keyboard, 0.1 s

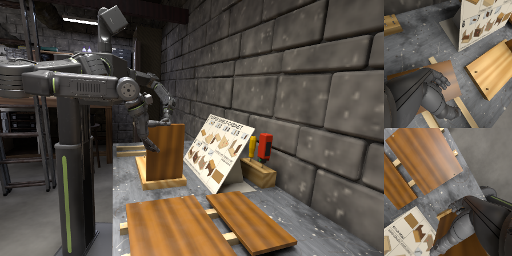R -95 176 729, 75 42 51, -35 91 -23, 81, tips 13 -10 103, 18 89 104, 3 90 105, -11 90 102, -24 88 86. L -171 259 1266, -58 53 -62, -67 -74 -1, 50, tips 12 -8 104, 18 -70 105, 4 -70 105, -10 -71 102, -23 -72 92. Base. Camera 406, 1 19 98, 100 -5 0

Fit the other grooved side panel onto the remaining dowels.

L> d2 f2 w13 q5 j2
